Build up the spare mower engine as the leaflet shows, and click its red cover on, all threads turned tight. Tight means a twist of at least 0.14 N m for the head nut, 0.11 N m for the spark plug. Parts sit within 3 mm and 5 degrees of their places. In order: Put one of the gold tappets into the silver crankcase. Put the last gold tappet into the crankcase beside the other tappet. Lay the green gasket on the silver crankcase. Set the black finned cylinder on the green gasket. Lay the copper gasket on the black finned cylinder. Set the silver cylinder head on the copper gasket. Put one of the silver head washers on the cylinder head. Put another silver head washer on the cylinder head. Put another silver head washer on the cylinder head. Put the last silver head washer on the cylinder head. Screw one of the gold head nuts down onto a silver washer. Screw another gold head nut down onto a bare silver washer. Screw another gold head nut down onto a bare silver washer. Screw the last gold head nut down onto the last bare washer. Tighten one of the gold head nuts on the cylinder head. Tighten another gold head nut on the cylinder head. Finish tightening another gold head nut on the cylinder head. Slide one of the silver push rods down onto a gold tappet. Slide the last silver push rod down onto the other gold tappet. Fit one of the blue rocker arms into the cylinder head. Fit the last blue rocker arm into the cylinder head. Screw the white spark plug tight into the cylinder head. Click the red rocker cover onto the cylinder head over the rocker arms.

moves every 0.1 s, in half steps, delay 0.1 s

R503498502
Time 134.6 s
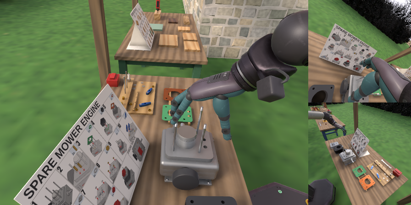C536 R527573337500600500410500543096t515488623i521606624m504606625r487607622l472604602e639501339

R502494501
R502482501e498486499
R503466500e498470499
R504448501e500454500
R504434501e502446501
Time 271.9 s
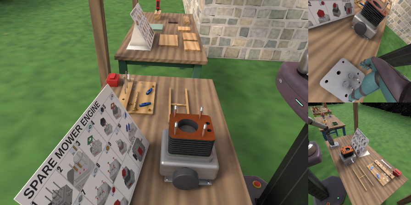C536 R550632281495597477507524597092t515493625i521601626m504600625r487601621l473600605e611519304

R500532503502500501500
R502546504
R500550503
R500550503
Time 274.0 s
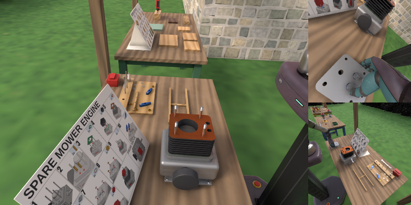C536 R550645281495597477507523597074t515505626i521595626m504594626r487592621l473593608e608530303

R502492504
R502486501r500493500
R502478501
R502468501
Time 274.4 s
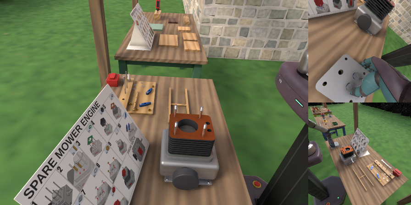C536 R550645281495597478507523597072t515507626i521595626m504594626r487592621l472592608e608530303

R500456503
R500456503
R500460503
hold
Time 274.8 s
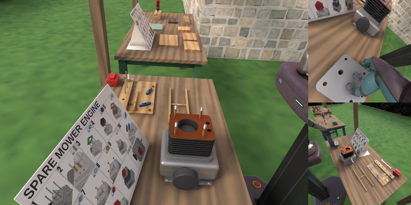C536 R550640281495597478507522597072t515507626i521595626m504594626r487592621l472592608e609526303

hold
hold
hold
R502464504e514482500
R502432504498500503500
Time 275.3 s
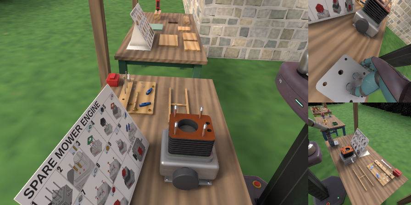C536 R550638281495597478507522597072t515507626i521595626m504594626r487592621l472592608e609524304

R501394508
R501370513
R500358524
R497354535499498502500
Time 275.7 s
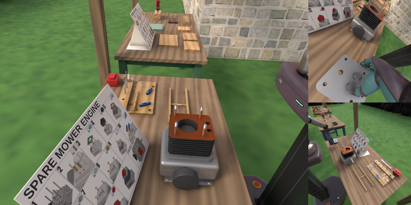C536 R550623282495597477507523597072t515507626i521595626m504594626r487592621l472592608e613515305

R498356548
R495362560
R494370574499498502500
R491380589
